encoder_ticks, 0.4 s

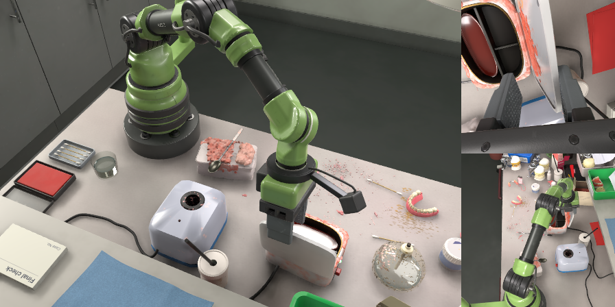R joints 28 57 63 -26 59 -34, 383 -232 924, 9 -20 -98, -9 -98 19, 42. Camera 476 -621 1481, -30 63 -71, 91 41 -2
2368,2696,2765,1755,2721,1666,42

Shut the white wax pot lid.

2221,2690,2879,1510,2682,2005,42
